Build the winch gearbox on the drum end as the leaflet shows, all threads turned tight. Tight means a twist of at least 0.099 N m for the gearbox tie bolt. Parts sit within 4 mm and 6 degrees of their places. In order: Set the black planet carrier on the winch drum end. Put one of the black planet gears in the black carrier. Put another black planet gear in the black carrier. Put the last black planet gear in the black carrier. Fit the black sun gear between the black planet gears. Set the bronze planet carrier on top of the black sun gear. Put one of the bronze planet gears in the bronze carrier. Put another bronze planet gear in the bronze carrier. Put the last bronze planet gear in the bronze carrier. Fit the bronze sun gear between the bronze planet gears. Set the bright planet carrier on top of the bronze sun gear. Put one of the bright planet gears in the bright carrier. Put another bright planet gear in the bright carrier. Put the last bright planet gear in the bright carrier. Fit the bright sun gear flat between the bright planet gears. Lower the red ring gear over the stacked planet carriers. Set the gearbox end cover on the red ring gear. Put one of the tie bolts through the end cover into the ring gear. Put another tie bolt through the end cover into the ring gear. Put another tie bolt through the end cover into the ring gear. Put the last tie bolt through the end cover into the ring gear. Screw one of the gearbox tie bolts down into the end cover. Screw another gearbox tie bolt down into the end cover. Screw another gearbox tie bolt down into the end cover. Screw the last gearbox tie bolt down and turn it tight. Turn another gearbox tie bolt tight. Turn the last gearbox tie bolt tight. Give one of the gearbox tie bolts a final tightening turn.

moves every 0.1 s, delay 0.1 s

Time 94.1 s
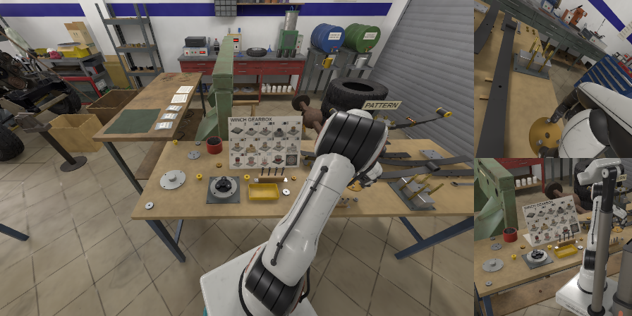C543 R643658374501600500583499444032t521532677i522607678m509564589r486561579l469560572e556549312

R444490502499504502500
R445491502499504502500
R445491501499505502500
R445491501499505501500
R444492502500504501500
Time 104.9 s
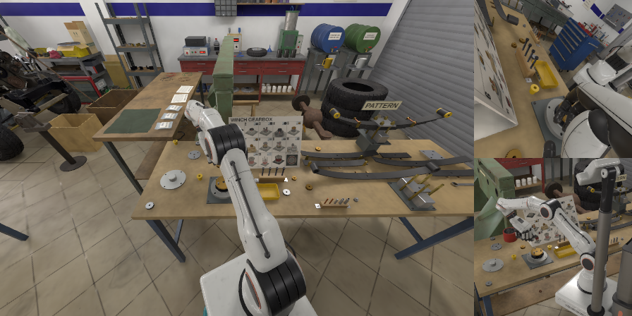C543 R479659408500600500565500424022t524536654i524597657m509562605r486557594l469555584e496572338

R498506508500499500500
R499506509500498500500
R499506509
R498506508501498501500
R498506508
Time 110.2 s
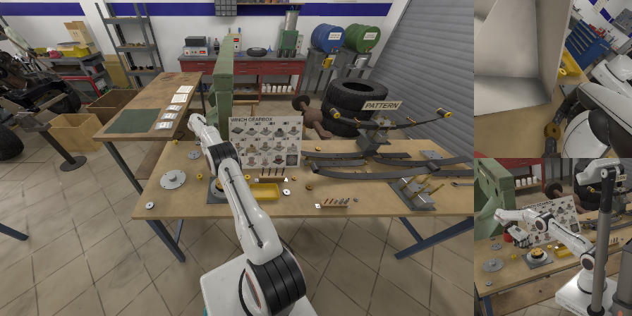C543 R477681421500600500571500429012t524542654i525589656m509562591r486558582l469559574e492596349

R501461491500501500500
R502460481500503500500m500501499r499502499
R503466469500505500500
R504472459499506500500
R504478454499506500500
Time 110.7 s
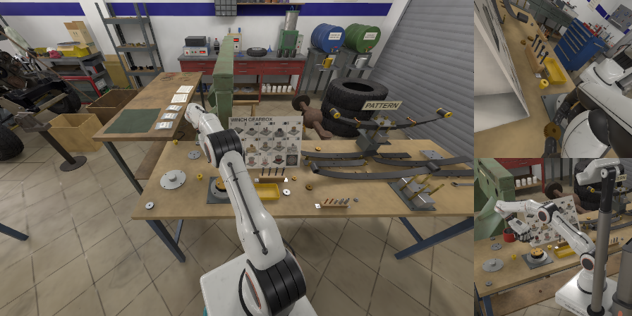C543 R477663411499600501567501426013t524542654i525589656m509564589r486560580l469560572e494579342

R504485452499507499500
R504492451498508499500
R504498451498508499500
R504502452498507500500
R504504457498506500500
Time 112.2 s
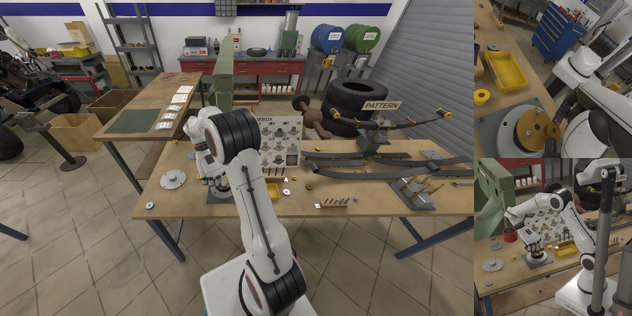C543 R480663374500600500552500414013t524542654i525589656m509564589r486560580l469560572e502551319

hold
hold
hold
R500504499
R500508499
R501506499
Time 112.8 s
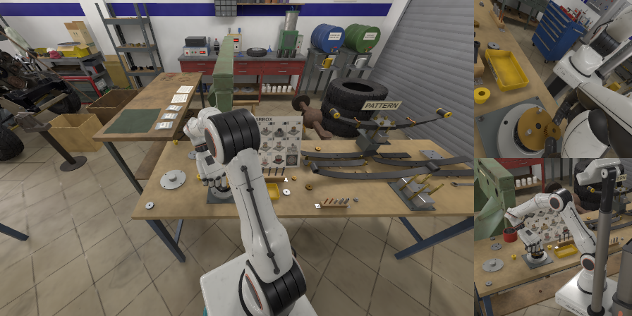C543 R480665374500600500552500414013t524542654i525589656m509564589r486560580l469560572e502552319

hold
hold
Rt500508497i501491496
Rt500501500i500499500
Rt500499500i500501500
Rt500499500i500502500
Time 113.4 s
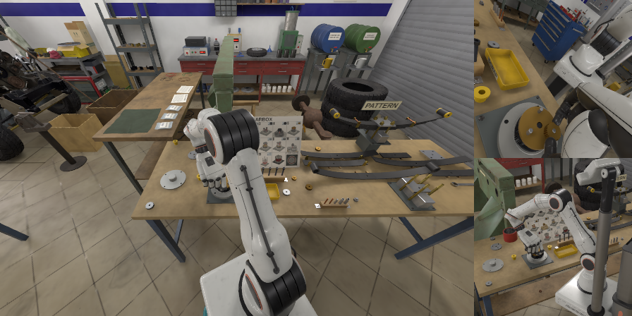C543 R480666374500600500552500414014t524541654i525589655m509564589r486560580l469560572e501552320

R501501499t500498500i500502500
hold
hold
Rt500499500i500502501
Ri499502501
Rr501500500l499500500
Ri499502501
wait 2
R501489499r499500500l501500500
R504478499t500498500i499505501
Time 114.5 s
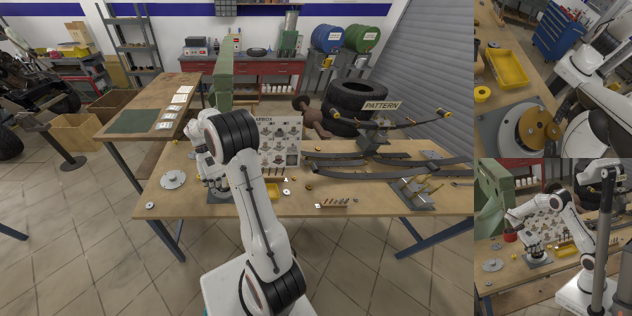C543 R480666374500600499552499414018t524538654i525592655m509564589r487560580l468559572e501552320

R518477500501496500500i499505500m500498507r499499502l501500502
R535486501500492500500i500503500m500499508r500497509l502496505
R547495501500489500500t500499501m500500508r500499507l501497508
R553501502500487499500m500500509r500499504l500499504
R555504501500487499500r500500503l500500502
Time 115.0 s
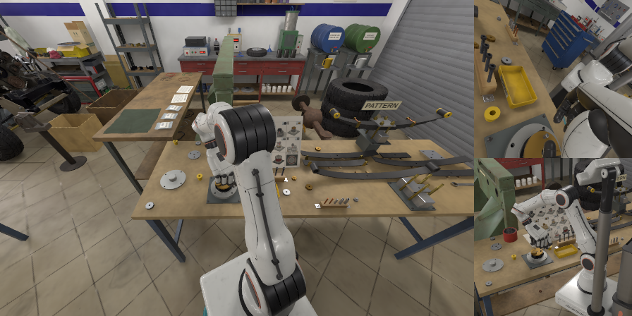C543 R496658374499600500563501422022t524536655i524597656m509563598r486558587l469556579e508546314

R555505501500487499500m499499505l501500502
R556505501500487498500r500500503
R555504502500487498500m500500501r500500503l501500502
R555504502500486498500r500500503l500500502
R555504501501486498500l500500502
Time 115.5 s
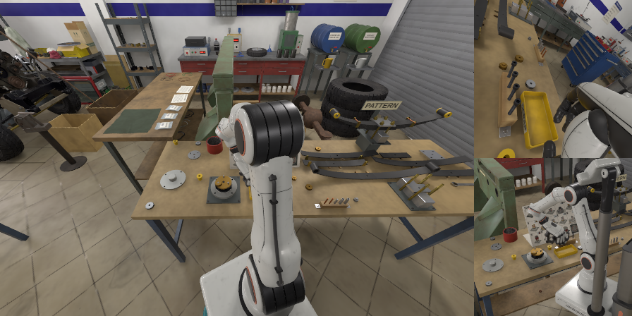C543 R525661376499600500580501440022t524536655i524597656m509562605r486558592l470556582e517542308

R555504501501487498500r500499502l500500502
R555504501501487498500l501499501
R555505501500487498500l501499501
R555504501500487498500
R554504501501487498500
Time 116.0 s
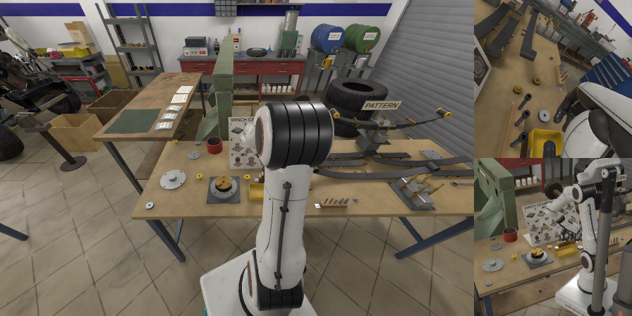C543 R554664377498600499592501462022t524536655i524597656m509562605r486557594l470555584e525539302

R554504501501487498500
R554504501501487498500
R554504502501487498500
R554504501501487498500
R550504501501488498500
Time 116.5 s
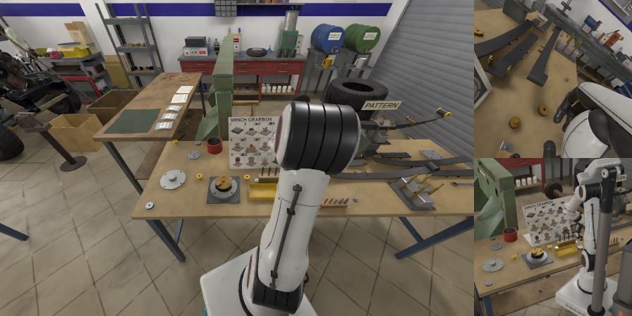C543 R584667378498600499599502486022t524536655i524597656m509562605r486557594l470555585e532538299

R541503501501490498500
R530501500501493498500
R516500500
R505499500501499498500
hold
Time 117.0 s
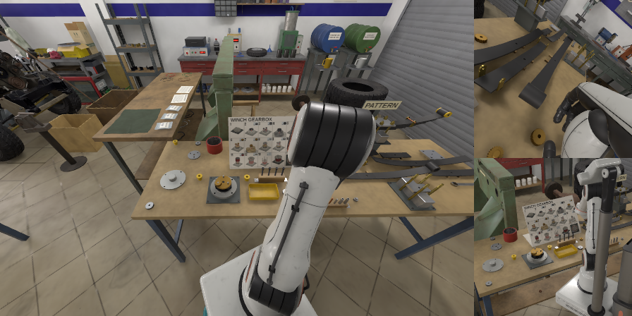C543 R600668379498600500600502499022t524536655i524597656m509562605r486557594l470555585e537539299

hold
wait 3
R499500500
hold
hold
hold
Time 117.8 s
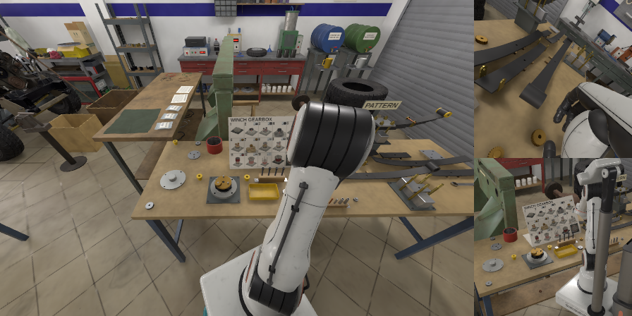C543 R600668379500600500600500500022t524536655i524597656m509562605r486557594l470555585e537539299

R500511502
R500522504
R500528503
R500525501
R500520499
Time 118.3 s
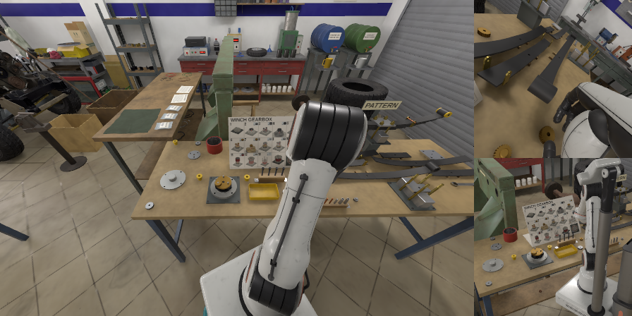C543 R600678380499600500600501500022t524536655i524597656m509562605r486557594l470555585e539541305

R500513499
R500506499
R499502499i499501501
Ri499501502
Rt500501500
Rt501503500i500499502
Rt501505500i501496501
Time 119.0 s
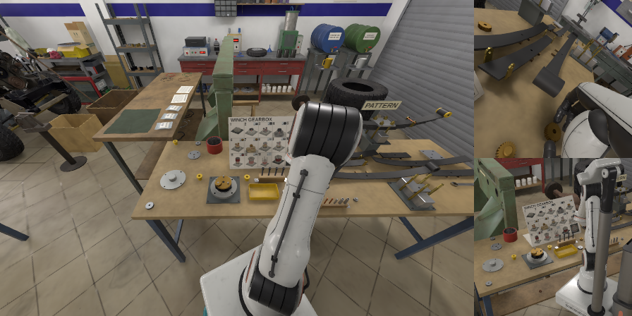C543 R600682381500600500600500500021t524536655i524596655m509562605r486557594l470555585e541543309

Ri500496501
Rt499499500i500496501
Rt499497500i500496501
hold
Rt500499500i500496501
